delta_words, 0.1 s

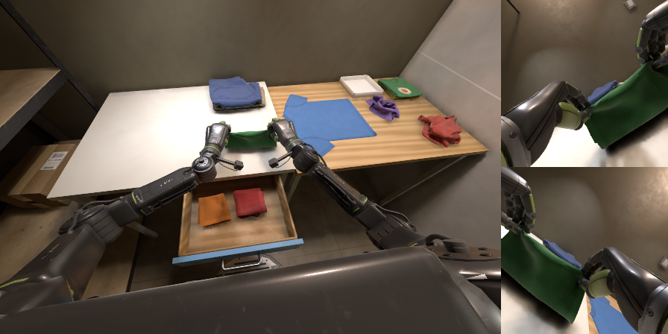R 86 483 519, -27 67 69, -25 -74 63, 1, tips 16 43 121, 21 59 125, 4 60 126, -13 53 122, -27 55 109. L -95 480 500, 11 67 73, -10 74 -66, 0, tips 18 -45 121, 22 -60 126, 4 -58 125, -13 -53 122, -28 -55 110. Base. Head -8 55. Camera 1375, 0 82 57, 100 0 0

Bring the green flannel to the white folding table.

R down 4 near 2 close 1t502520490i499485493m501491496r500501500l500500500 L down 4 near 1t500481490i498518493m500507496r500500500 B500500500
